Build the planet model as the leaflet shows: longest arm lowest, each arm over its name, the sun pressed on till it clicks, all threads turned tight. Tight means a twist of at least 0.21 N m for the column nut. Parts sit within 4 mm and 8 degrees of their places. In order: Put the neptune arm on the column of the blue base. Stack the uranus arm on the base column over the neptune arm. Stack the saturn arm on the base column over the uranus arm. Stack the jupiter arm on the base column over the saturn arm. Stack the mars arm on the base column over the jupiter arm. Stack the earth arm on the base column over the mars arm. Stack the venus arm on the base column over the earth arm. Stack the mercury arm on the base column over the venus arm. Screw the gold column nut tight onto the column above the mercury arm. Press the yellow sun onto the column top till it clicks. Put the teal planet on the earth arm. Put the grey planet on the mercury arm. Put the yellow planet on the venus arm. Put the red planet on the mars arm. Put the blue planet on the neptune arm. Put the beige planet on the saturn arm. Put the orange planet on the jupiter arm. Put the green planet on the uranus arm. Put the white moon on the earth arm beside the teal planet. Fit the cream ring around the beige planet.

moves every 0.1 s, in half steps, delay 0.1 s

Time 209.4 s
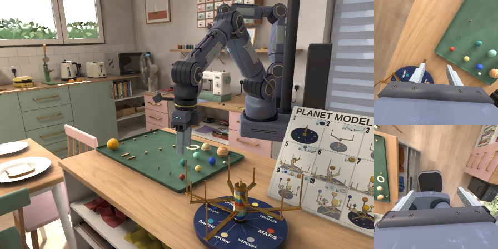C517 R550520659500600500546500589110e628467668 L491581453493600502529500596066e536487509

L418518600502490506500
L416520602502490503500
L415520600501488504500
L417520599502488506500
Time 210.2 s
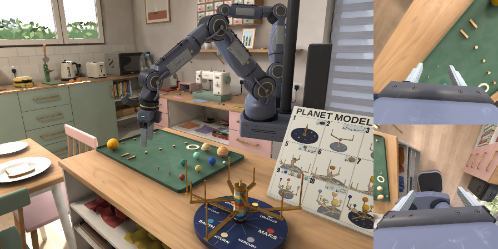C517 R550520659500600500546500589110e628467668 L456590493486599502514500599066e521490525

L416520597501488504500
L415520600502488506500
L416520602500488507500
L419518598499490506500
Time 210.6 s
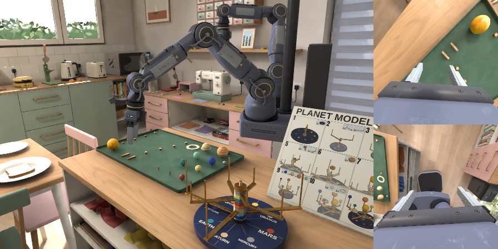C517 R550520659500600500546500589110e628467668 L438595513483599501505500600066e511498535

L417518599501490504500
L416518594501490504500
L419518595500490507500
L434516581499490506500
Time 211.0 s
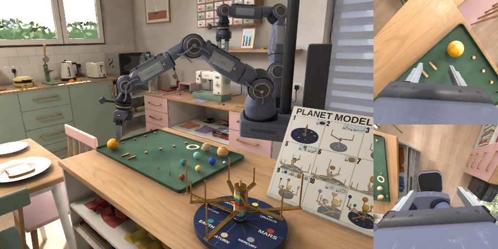C517 R551520659500600500546500589110e628467668 L421599532480598499498500600066e502510546

L454510557501492504500
L475504531
hold
hold
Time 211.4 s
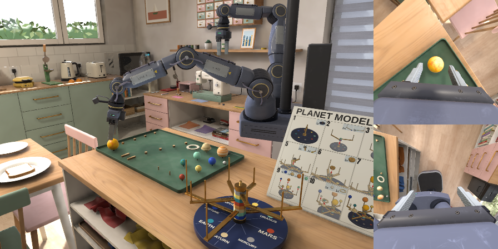C517 R551520659500600500546500589110e628467668 L412601543478598499494500600066e499518551

hold
hold
hold
L503498498
L503496498
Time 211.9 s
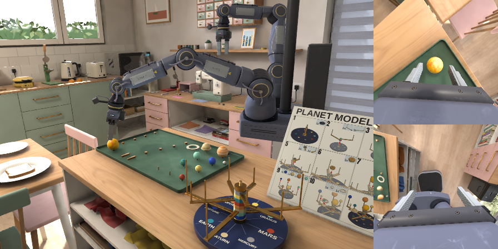C517 R551520659500600500546500589110e628467668 L412601543478598499494500600066e499518551

L503496498
hold
hold
L503522501
L503546501
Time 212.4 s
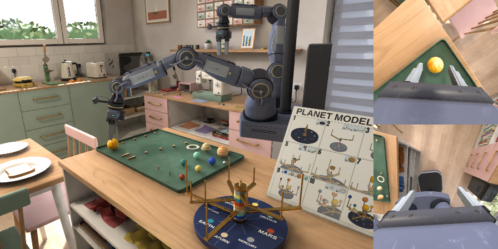C517 R551520659500600500546500589110e628467668 L412601542478598499494500600066e498518550

L504558499
L502546499
L503528501
hold
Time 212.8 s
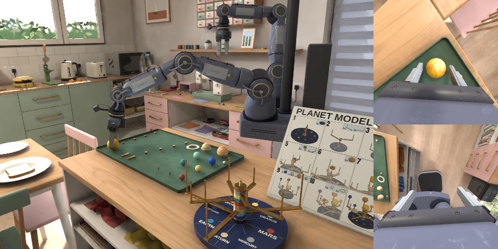C517 R550520659500600500546500589110e628467668 L412612542478598499494500600066e497524550

hold
L503496501500500500460
L503498501500500500460
L503498501500500500460
hold
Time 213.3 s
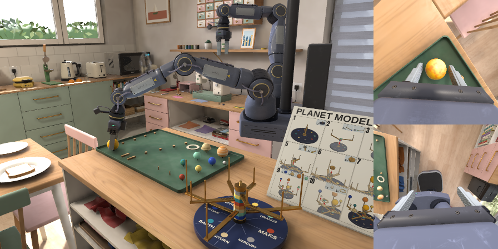C517 R551520659500600500546500589110e628467668 L412613542478598499494500600060e497524550

L502498499500500500460
L502498499500500500490
L503498501500500500490
L503498501498500501490
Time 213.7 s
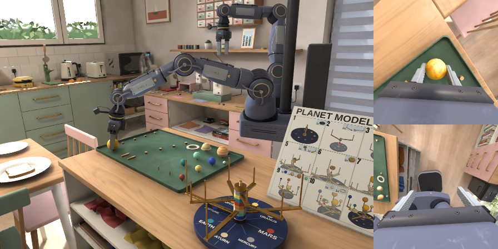C517 R551520659500600500546500589110e628467668 L412613542478598499494500600049e497524550

hold
L503498501500500500500
hold
hold
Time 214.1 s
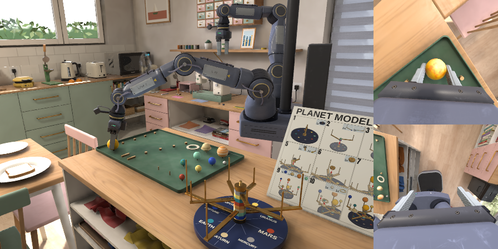C517 R551520659500600500546500589110e628467668 L412613542478598498494500600049e497524550

hold
L503468498
L507438496
L516416484
L530418470500498500500
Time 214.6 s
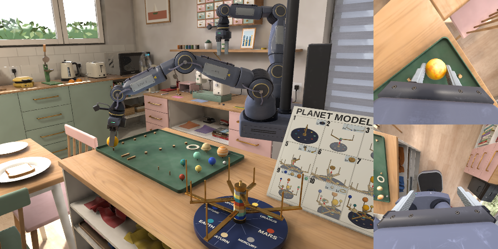C517 R550520659500600500546500589110e628467668 L413605542478598498494500600049e499517550

L548430449
L563450429500496500500
L576470413500494500500
L585480404e545438460
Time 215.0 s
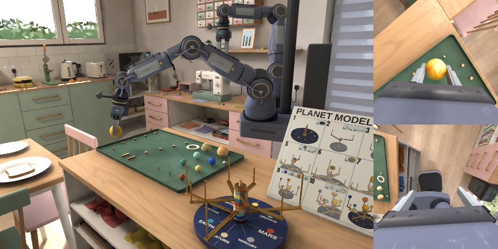C517 R551520659500600500546500589110e628467668 L423593530478597498491500600049e508501543

L587484403499496498500e544446458
L586484406499494498500e545454456
L588484401500494500500e547458452
L588486401500494500500
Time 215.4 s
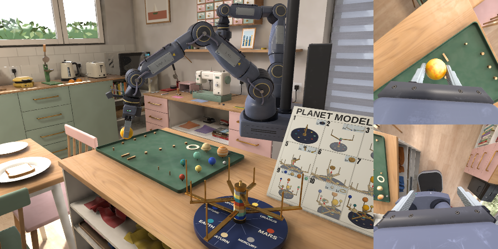C517 R551520659500600500546500589110e628467668 L440590511478598497488500599049e517490534

L588484401500494500500
L586484406500494500500
L585484404500494500500
L585484404
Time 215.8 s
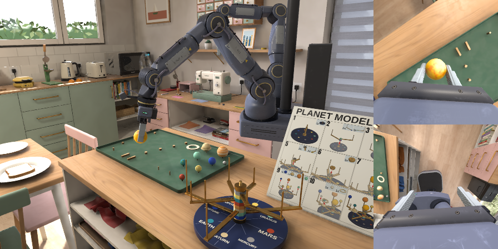C517 R551520659500600500546500589110e628467668 L457587490478597496484500599049e527485525

L587484403499496498500
L585484404500494500500
L587484403500494500500
L586484406500494500500
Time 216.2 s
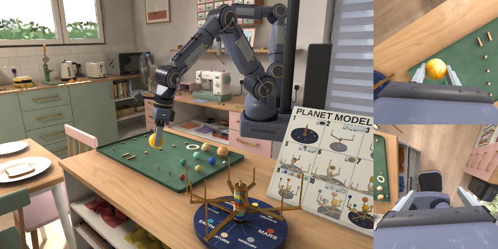C517 R551520659500600500546500589110e628467668 L475584471478597496480500598049e535482517

L589482402499494498500
L585484404499494498500
L585484404500494500500
L587486403500494500500
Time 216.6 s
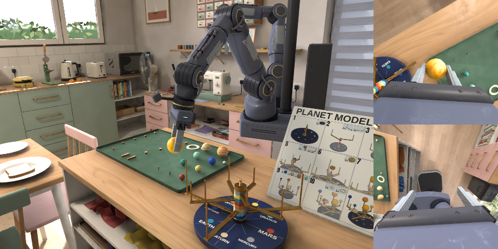C517 R550520659500600500546500589110e628467668 L492581451479598495476500597049e540484510

L587484403
L589484402498494501500
L585484404498494501500
L587484403497494499500
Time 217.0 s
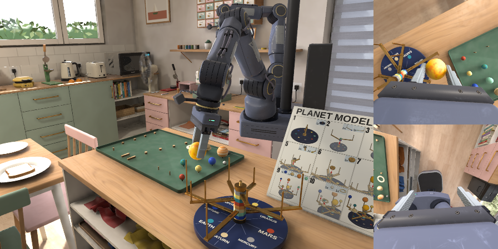C517 R551520659500600500546500589110e628467668 L510578431479598494473500596049e543489501

L585484404499494498500
L585486407500494500500
L571488423
L553490446498498501500
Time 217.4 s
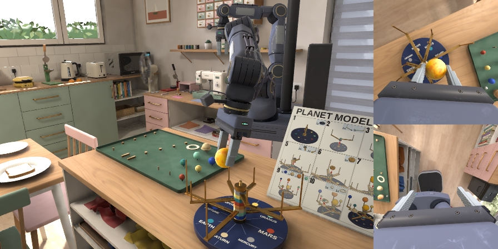C517 R551520659500600500546500589110e628467668 L527576411479598493469500595049e548498489

L529492471
L511496491500498500500
hold
hold
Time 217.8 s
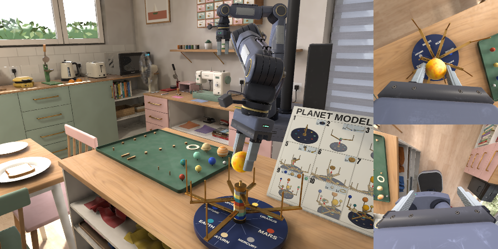C517 R551520659500600500546500589110e628467668 L532575406479598493468500595049e549501486

hold
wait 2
L499498503
hold
hold
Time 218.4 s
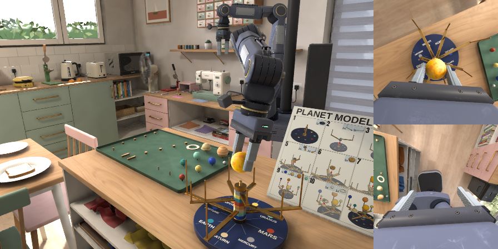C517 R551520659500600500546500589110e628467668 L532575406479598493468500595049e549501487

hold
L501500502
L503506501
L503510501
L504510502
L502510503
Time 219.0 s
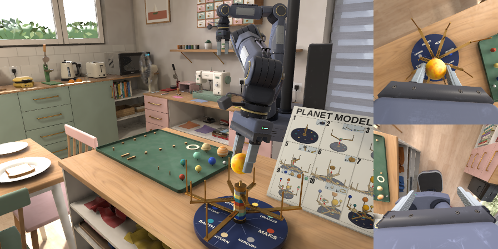C517 R551520659500600500546500589110e628467668 L532576406479598493468500595049e549501486

L501510502
L501510502
L501510502
L501510502
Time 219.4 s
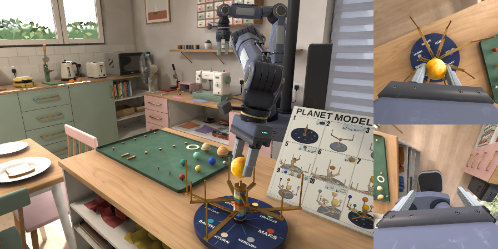C517 R551520659500600500546500589110e628467668 L532579406479598493468500595049e549502486

L501510502
L501508502
L501510502
L501510502
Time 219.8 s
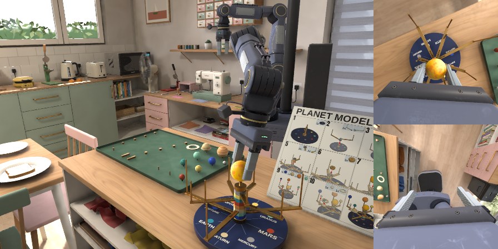C517 R551520659500600500546500589110e628467668 L532581406479598493468500595049e549503486

L503510501
L503510501
hold
hold
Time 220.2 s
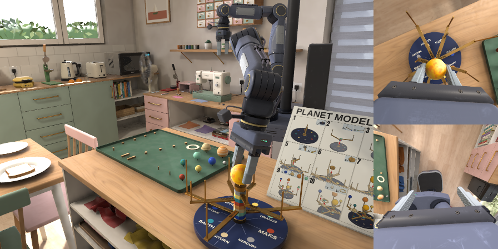C517 R551520659500600500546500589110e628467668 L532583406479598493468500595049e548504485

hold
L501504502
L501508502
L501514502
L501518502
L501524502
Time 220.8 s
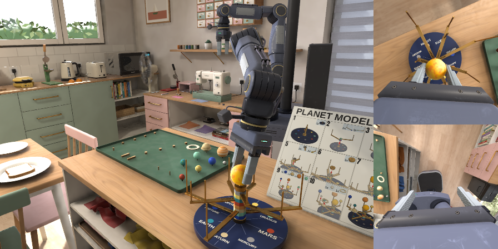C517 R551520659500600500546500589110e628467668 L532584406479597492468501595049e548504485

L501528502
L501532502
L501536502
L501540502
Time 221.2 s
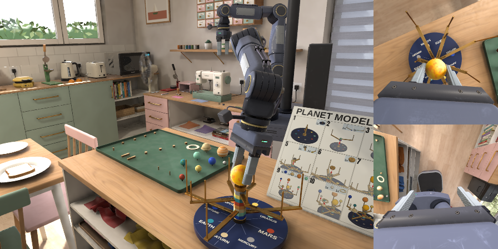C517 R551520660500600500546500589110e628467668 L532584406478597492468501595049e549504485

L501546502
L501550502
L501552502
L501550502
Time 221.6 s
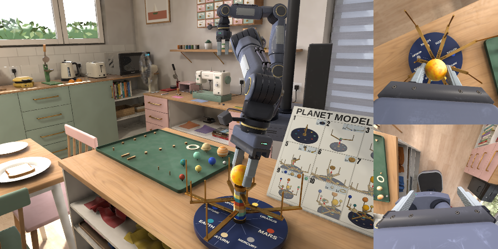C517 R551520660500600500546500589110e628467668 L532586406478597491469501595050e548505484

L501548502
L501546502
hold
hold
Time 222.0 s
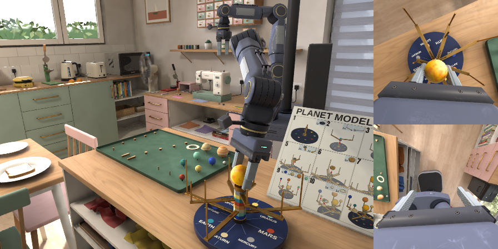C517 R551520660500600500546500589110e628467668 L532587406478597491468501595049e548505484

hold
L502514503
L502494503
L502488503
hold
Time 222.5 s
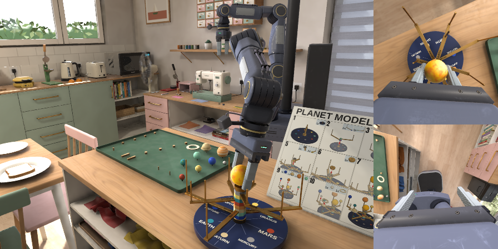C517 R550520659500600500546500589110e628467668 L532587406480598492468501595049e548504485

hold
hold
L502496503500500500500
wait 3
L501498502
hold
hold
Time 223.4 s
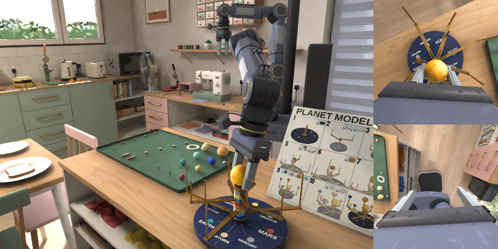C517 R551520659500600500546500589110e628467668 L532587406480598492468501595049e548504485

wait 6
L501498502500500500513
hold
hold
hold
hold
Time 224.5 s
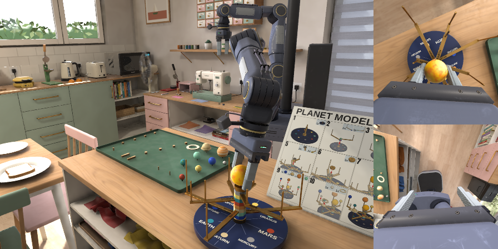C517 R551520659500600500546500589110e628467668 L532587406480598492468501595062e548505485

hold
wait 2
L501460502501500502500
L502422503
L499396510
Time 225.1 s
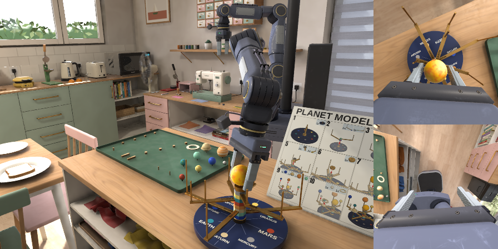C517 R551520659500600500546500589110e628467668 L531583406479598493468500595062e549502486

L494400523
L482426546
L473464568
L463502592
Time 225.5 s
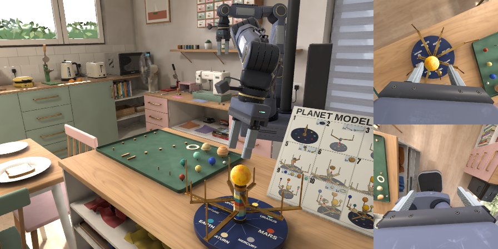C517 R551520659500600500546500589110e628467668 L529566412479598493468500595062e549491495

L456524611500500500477
L451538622
L451538622
L451540622
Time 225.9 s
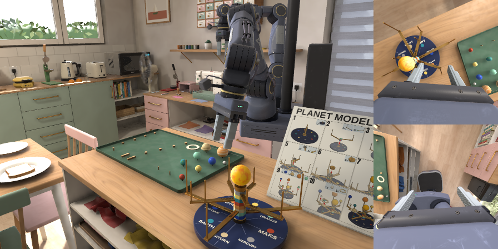C517 R551520659500600500546500589110e628467668 L519571435479598492468501595050e549479509

L453540620
L453540620
L451542624
L451540624
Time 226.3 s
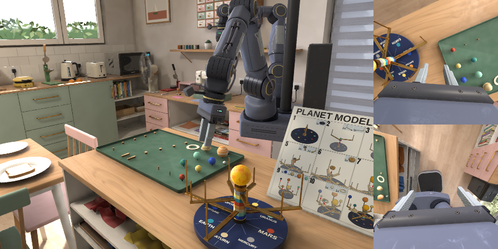C517 R551520659500600500546500589110e628467668 L509580459479598492468501595039e552474518

L452540619
L452540619
L454538615
L460532602
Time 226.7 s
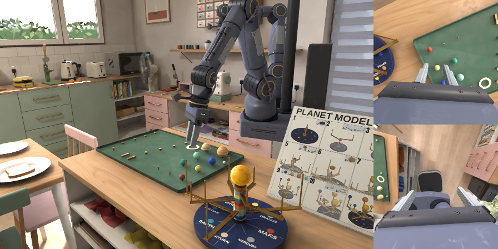C517 R551520659500600500546500589110e628467668 L498588484479598492468501595039e550473522

L472524574
L486512543
hold
L503498501
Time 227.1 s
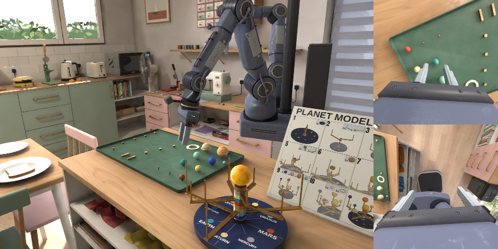C517 R550520659500600500546500589110e628467668 L493593497480598492468501595039e547473524

hold
hold
hold
hold
L503498498
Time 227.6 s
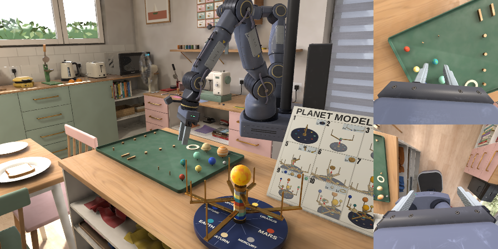C517 R551520659500600500546500589110e628467668 L493593497479598493468500595039e547473523

hold
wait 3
L501498502 B499500500
L499500503 B498501500
L498500504 B497501500
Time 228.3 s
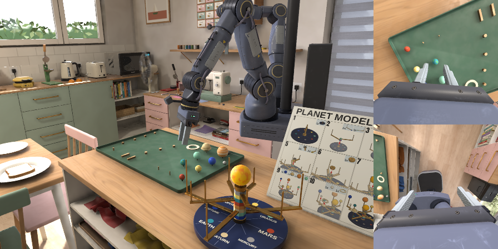C517 R551520659500600500546500589110e628467668 L493593497479598493468500595039e548473523

L496498505 B497501500
L496498508 B496501500
L496498508 B495502500
L496498508 B494502499
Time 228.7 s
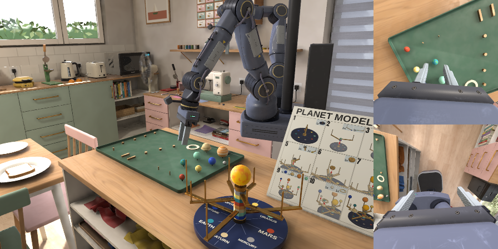C517 R552520658500600500546500589110e630467667 L493593497480598493468500595039e548473522

L494498509 B493502499
L491498511 B492502500
L489498512 B491503500
L489498512 B491503500
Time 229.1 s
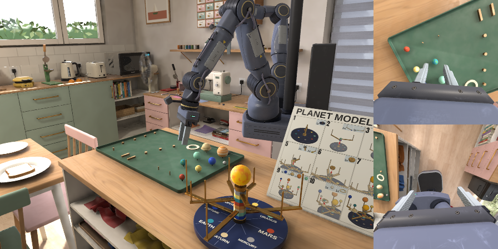C517 R554520656500600500546500589110e632467664 L493593496479598493468501595039e549474521

L487498516 B490503499
L487498516 B489503499
L485498517 B488504499
L487498516 B488504500
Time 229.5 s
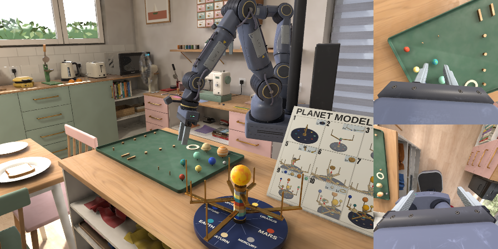C517 R557520653500600500546500589110e636467661 L493593497480598493468501595039e551474519

L483500518 B487504500
L482500519 B487504499
L482498519 B486504499
L482496519 B486504499
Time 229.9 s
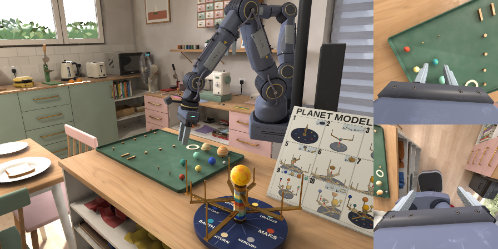C517 R561520649500600500546500589110e640467657 L493593497480598493469501595039e552475517

L481498522501498502500 B485505500
L481498522 B485505499
L478500522 B484505499
L478498522 B483505499
